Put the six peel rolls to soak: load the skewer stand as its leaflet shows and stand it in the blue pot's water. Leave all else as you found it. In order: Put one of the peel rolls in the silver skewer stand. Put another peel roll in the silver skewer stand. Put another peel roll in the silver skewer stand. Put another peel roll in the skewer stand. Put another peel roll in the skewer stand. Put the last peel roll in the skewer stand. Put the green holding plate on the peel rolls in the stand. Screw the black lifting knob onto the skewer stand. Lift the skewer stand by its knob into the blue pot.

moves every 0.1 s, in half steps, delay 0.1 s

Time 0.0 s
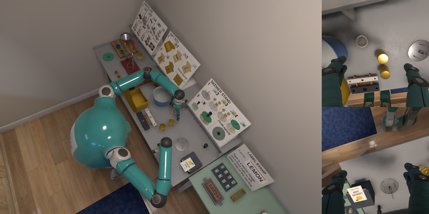C561 R537832341501600500470500595126t500425646i512574647m488574647e526788269 L559833429500600500530500405126t500575645i512426647m488426647e503783477

hold
R500492500 L500492500
R500476500501500498500e500492503 L500474500501500498500e495484496
R500458500e497480503 L500452500e491466492
R500444500500500497500e496468505 L500438500500500497500e488454490
R497444500500500497500e495466506 L498444499500500497500e487456487
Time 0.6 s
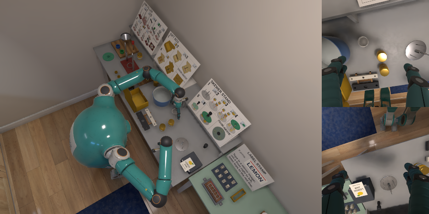C561 R537823341502600500470500595126t500425646i512574647m488574647e526784269 L559824429502600501530500405126t500575645i512426647m488426647e501776476

R499446502e491462505 L498446499e484450484
R500456500e487464503 L500456500e483450480
R500464500e486468504 L500466500e482456475
R500478500499500502500e483474504 L500482500500500503500e482464469
R502496501499500504500e488490505 L502504501499500504500e488482474
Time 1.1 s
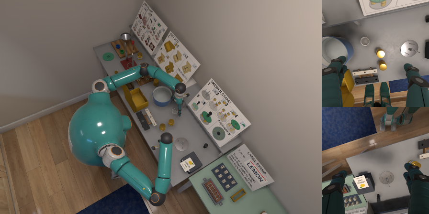C561 R537812341503600500470500595126t500425646i512574647m488574647e522775271 L559812429502600501530500405126t500575645i512426647m488426647e496764470

R503508500e496506505 L502516501e497502487
R503508500e503508503
hold
L500492500
L500494500500500500500
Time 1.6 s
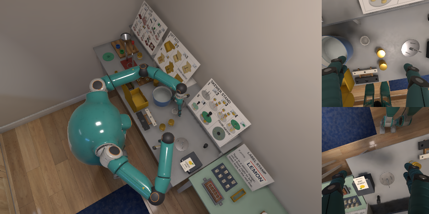C561 R537813341501600500470500595126t500425646i512574647m488574647e522776271 L559814429500600500530500405126t500575645i512426647m488426647e496764468

B503498499
R500500500 L500498500 B509492497
B517484494
B524477492
B530471490
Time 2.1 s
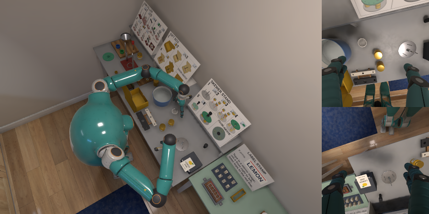C561 R542813338501600500471500596126t500425646i512574647m488574647e525776268 L565814425500600500529500404126t500575645i512426647m488426647e501764466

B534468488
B535466488
B535467488
B533469489
B529473490
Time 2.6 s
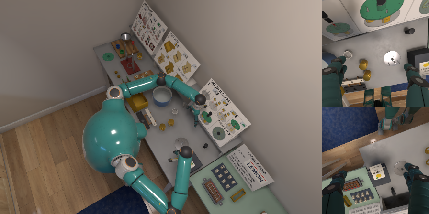C561 R565813319501600500476500597126t500425646i512574647m488574647e546776250 L592814405500600500524500403126t500575645i512426647m488426647e532764449

B523478492
B516485494
B508492497
hold
hold
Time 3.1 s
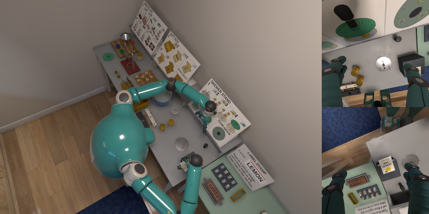C561 R574813312501600500478500597126t500425646i512574647m488574647e553776243 L602814398500600500522500403126t500575645i512426647m488426647e543764442

hold
hold
hold
hold
hold
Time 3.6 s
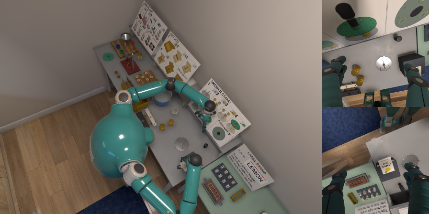C561 R573813312501600500478500597126t500425646i512574647m488574647e553776244 L602814398500600500522500403126t500575645i512426647m488426647e542764442

L497500503t500499500i500501500m500501500
L491502511t500491500i500509500m500509500
L478506523t500488500i500512500m500512500
L460510542t500489500i500511500m500511500
L446514559t500492500i500511500m500511500
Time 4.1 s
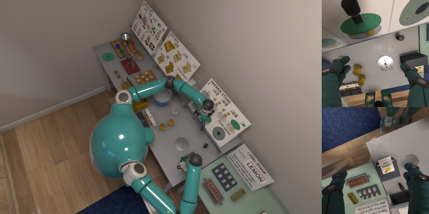C561 R573813312501600500478500597126t500425646i512574647m488574647e553776244 L599815401500600500522500403112t500565646i512436647m488436647e541764446

L431516576499492502500t500493500i500511500m500511500
L418520588499484502500t500494500i500511500m500511500
L413522594499476502500t500494500i500511500m500511500
L412522596499470502500t500494500i500511500m500511500
L413522594500466503500t500493500i500511500m500511500
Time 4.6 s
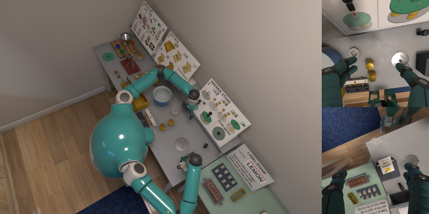C561 R573813312501600500478500597126t500425646i512574647m488574647e553775244 L576821426501600499538499408084t500554646i512454647m488454647e519767475

L412522596502464501500t500492500i500510500m500510500
L413520594500466500500t500491500i500505500m500505500
L412520593499466502500t500491500i500504500m500504500
L410522595500466503500t500491500
L412522596500466503500t500500499i500504499m500504499
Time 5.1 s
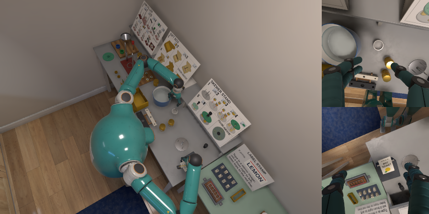C561 R573813312501600500478500597126t500425646i512574647m488574647e553775244 L552827451500600500566500425062t500542646i512463647m488463647e489764491

L413522594500464500500t500493499i500509499m500509499
L413520594500464500500t500498500i500501500m500501500
L413520594500466500500t500491499i500504500m500504500
L413522594500466500500t500499500i500496500m500496500
L413522594502466501500
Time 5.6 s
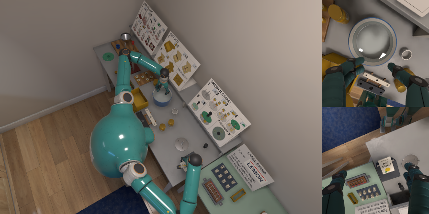C561 R573813312501600500478500597126t500425646i512574647m488574647e553775244 L531832474501600500585499447051t500535645i512468646m488468646e463755492

L413522594500466503500i500496500m500496500
L413522597500466500500e434468473
L412522596500464500500
L413520594500464500500
L412524596502466501500
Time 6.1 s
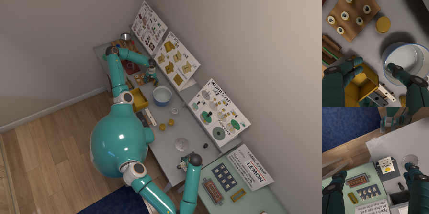C561 R573813312501600500478500597126t500425646i512574647m488574647e553775244 L504838502500600499598500481056t500537645i512464646m488464646e441744484

L415528596502466501500
L417534590502468501500
L427544577500472500500
R500500500 L444552560500478500500
L466552537502486501500
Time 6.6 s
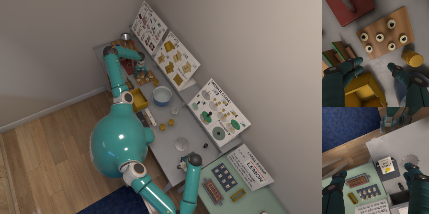C561 R573813312501600500478500597126t500425646i512574647m488574647e553775244 L484849524500600499600500508056t500537645i512464646m488464646e441744484

L485544518
L494526508503498500500
hold
hold
hold
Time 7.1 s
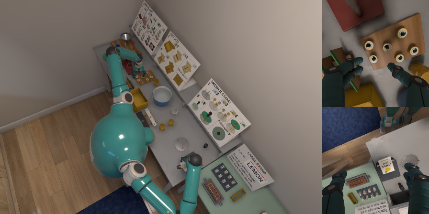C561 R573813312501600500478500597126t500425646i512574647m488574647e553775244 L482855527500600500599500511056t500537645i512464646m488464646e443747486

hold
L497510497t500495500i500505500m500505500
L494520495
L494530495t500495500i500505500m500505500
L495538496t500495500i500505500m500505500
L497540497t500495500i500505500m500505500
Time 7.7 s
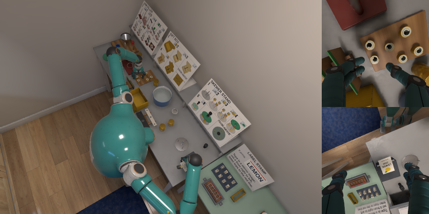C561 R573813312501600500478500597126t500425646i512574647m488574647e553775244 L481859526500600500599500511047t500532645i512468646m488468646e444748487

L498538499t500495500i500505500m500505500
L500528500t500495500i500505500m500505500
L500518500t500495500i500505500m500505500
L499508502t500495500i500505500m500505500
Lt500495500i500505500m500505500
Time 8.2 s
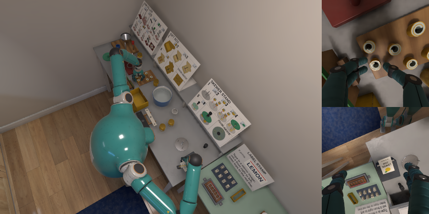C561 R573813312501600500478500597126t500425646i512574647m488574647e553775244 L481867526500600500599500510031t500524645i512476646m488476646e448752489

Lt500495500i500505500m500505500
Lt500495500i500505500m500505500
Lt500495500i500505500m500505500
L500496500t500501500i500505500m500502500
L501476498t500498499i500501499
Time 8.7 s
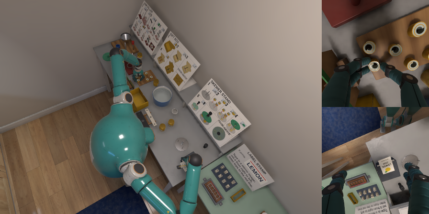C561 R573813312501600500478500597126t500425646i512574647m488574647e553775244 L480867526500600500599500510020t500519646i512482647m488482647e448752489

L503450497t500496498i500501499m500502499
L510426485500504500500e460468477
L521414468499510502500i500502500
L540420442497516500500m500503499
L557436420497520500500
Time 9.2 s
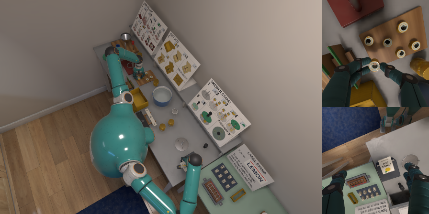C561 R573813312501600500478500597126t500425646i512574647m488574647e553775244 L484851521500600500600500506019t500518645i512482647m488482647e439744483

L568454406500522500500i500503499
L573470400500524500500
L575482395498524499500
L575488395498524499500
L575494395499526502500
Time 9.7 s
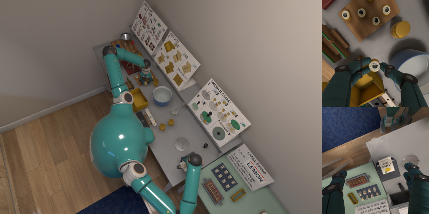C561 R573813312501600500478500597126t500425646i512574647m488574647e553775244 L501841498500600501599500487018t500518645i512483646m488482646e440742483

L575498395499526502500
L576500394498526499500
L576500394498526499500
L573500394498526499500
L575500395498524499500e610558519
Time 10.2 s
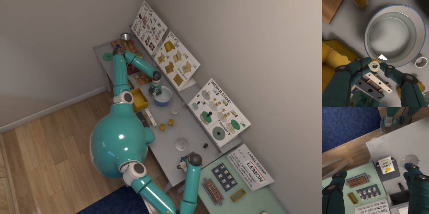C561 R573813312501600500478500597126t500425646i512574647m488574647e553775244 L523840467500600500592500461018t500518645i512483646m488482646e461756493

L575502395500524500500e621556508
L576502394500526500500e630554494
L573502394499526502500
L575498395498526499500
L575502395498526499500
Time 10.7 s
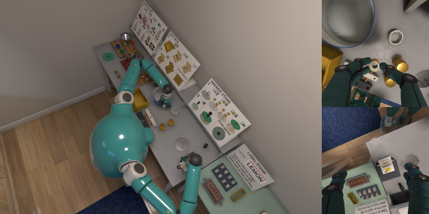C561 R573813312501600500478500597126t500425646i512574647m488574647e553775244 L543841438500600500580500441018t500518645i512483646m488483646e495770490

L575502395500526500500
L576502394500526500500
L574500393500526497500e606518420
L573500394500526497500e597510412
L575500395498526499500
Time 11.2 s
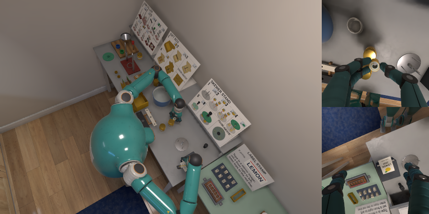C561 R573813312501600500478500597126t500425646i512574647m488574647e553776244 L564841410500600500564500423018t500518645i512483646m488483646e526777470

L573502397498524499500
L572506399500524497500
L563516409500520497500
L553526427498512499500
L533536457498506499500
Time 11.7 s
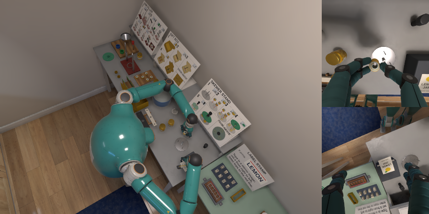C561 R573813312501600500478500597126t500425646i512574647m488574647e553776244 L582843384500600500547500411018t500518645i512483646m488483646e542781444

L514538483
L503526497
hold
hold
hold
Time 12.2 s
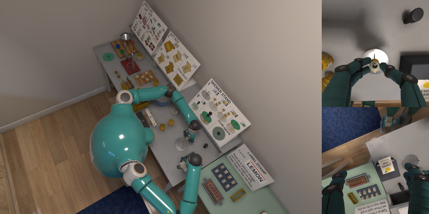C561 R573813312501600500478500597126t500425646i512574647m488574647e553776244 L585849380500600499545499411018t500518645i512483646m488483646e543784441

hold
L500520503
L499538504502500501500
L497542503
L500536500
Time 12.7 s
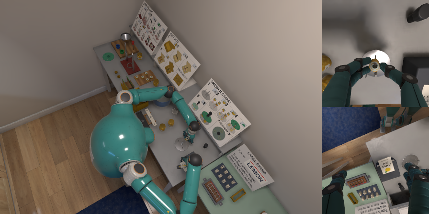C561 R573813312501600500478500597126t500425646i512574647m488574647e553776244 L585856381500600500545500411018t500518645i512483646m488483646e543787441

L500540500
L500546500
L500550497
L500546497
L501528498
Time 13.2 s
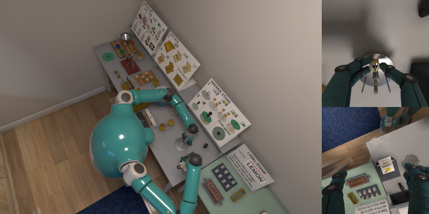C561 R573813312501600500478500597126t500425646i512574647m488574647e553776244 L585868380500600500545500411018t500518645i512483646m488483646e542794439

hold
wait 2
L500500500t500499500i500501500m500501500
L500502500t500499500i500501500m500501500
Lt500502500i500498500m500498500
L500496500t500503500i500497500m500497500
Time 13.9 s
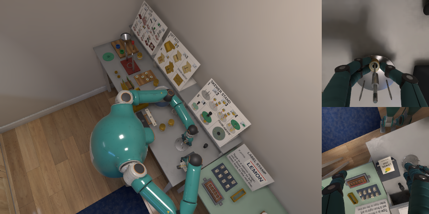C561 R573813312501600500478500597126t500425646i512574647m488574647e553776244 L585869380500600500545500411019t500518645i512483647m488482646e542795439

L500474500t500504500i500495500m500495500
L500448500t500508500i500491500m500492500
L500428500t500513500i500487500m500487500
L497418503
L486414522
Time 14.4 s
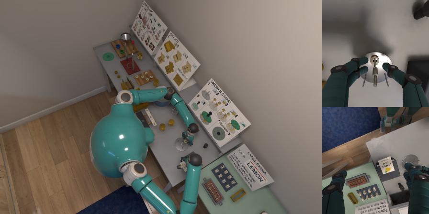C561 R573813312501600500478500597126t500425646i512574647m488574647e553776244 L585857380500600500545500411041t500529645i512472647m488472647e543787441

L473420545
L456444575
L441470599
L432490612
L432494612
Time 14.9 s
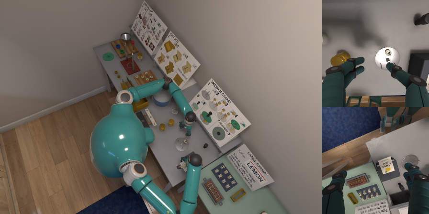C561 R573813312501600500478500597126t500425646i512574647m488574647e553776244 L574842398501600500545500411050t500534645i512467647m488467647e531779464

L430498611
L432500610
L433500611e396472577
L433500611e388466568
L432500612e382464557
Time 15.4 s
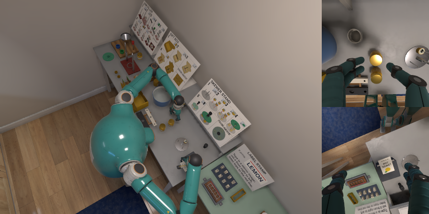C561 R573813312501600500478500597126t500425646i512574647m488574647e553775244 L556841428501600500545500411050t500534645i512467647m488467647e504773486

L432500610
L433498611
L433498611
L433500611
L433500611
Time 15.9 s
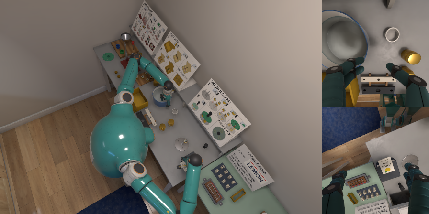C561 R573813312501600500478500597126t500425646i512574647m488574647e553775244 L537841458500600500545500411050t500534645i512467647m488467647e472761494

L432498612500500500500
L433498611
L433500611
L433500611
L432500612
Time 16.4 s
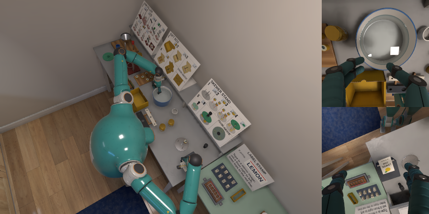C561 R573813312501600500478500597126t500425646i512574647m488574647e553775244 L519841488500600500545500411050t500534645i512467647m488467647e450749489

L433500611e462482484
L432504612
L433510611
L434528607
L441546599
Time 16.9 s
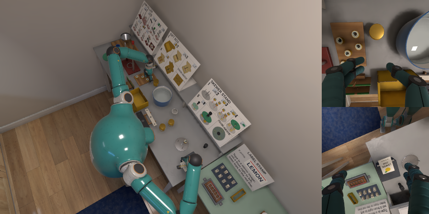C561 R573813312501600500478500597126t500425646i512574647m488574647e553775244 L500842518500600499545499411050t500534645i512467647m488467647e445746486

L451560584503502500500
L460562566
L475556539
L489544519
L496526507
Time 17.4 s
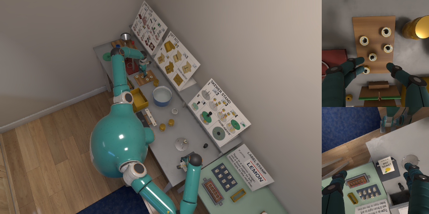C561 R573813312501600500478500597126t500425646i512574647m488574647e553775244 L490856535500600500544500410050t500534645i512467647m488467647e450753490

hold
L500500500
hold
hold
L502512501t500496500i500504500m500504500
L504526501i500505500m500505500
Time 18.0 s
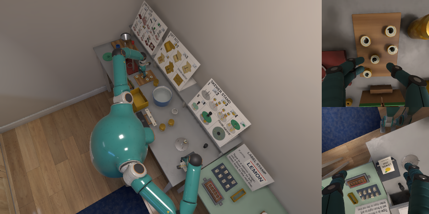C561 R573813312501600500478500597126t500425646i512574647m488574647e553775244 L489860536500600500544500410050t500534645i512467647m488467647e452755491

L503534500t500495500i500505500m500505500
L502532501t500495500i500505500m500505500
L499522502500500500500t500495500i500505500m500505500
L500514500t500496500i500505500m500505500
L500508500t500496500i500505500m500505500
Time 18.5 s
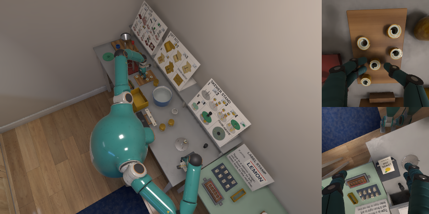C561 R573813312501600500478500597126t500425646i512574647m488574647e553775244 L490867536500600500544500410035t500526645i512475647m488474647e455759493

Lt500496500i500505500m500505500
Lt500496500i500505500m500505500
Lt500496500i500505500m500505500
Lt500496500i500505500m500505500
L500494500t500496500i500505500m500505500
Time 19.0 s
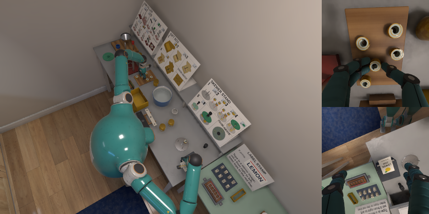C561 R573813312501600500478500597126t500425646i512574647m488574647e553775244 L490868536500600500544500410022t500521645i512482647m488481647e455759493

L503474497t500501500i500505500m500500499
L505450491t500499500i500501500m500501500
L514430468500504500500t500496499i500502499m500503499
L530422442500506500500i500501499m500504499
L541422420500508500500i500502499
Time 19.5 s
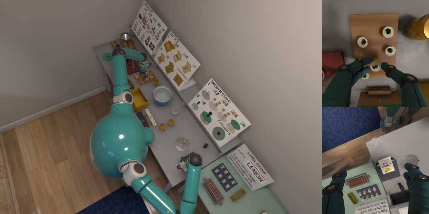C561 R573813312501600500478500597126t500425646i512574647m488574647e553775244 L492856531500600500542500409020t500520646i512485647m488482647e449750489

L548430405497508500500t500496499e465470479
L553450393497510500500e478484486
L559468385499510502500
L559482383499510502500
L560492381498510499500
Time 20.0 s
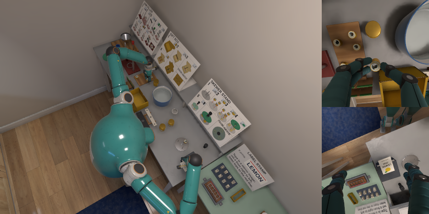C561 R573813312501600500478500597126t500425646i512574647m488574647e553776244 L506842504500600501535501406019t500519646i512485647m488483647e445746486

L560498381498510499500
L559500380497510500500
L560502381497510500500
L560500381500510500500
L562500380500510500500
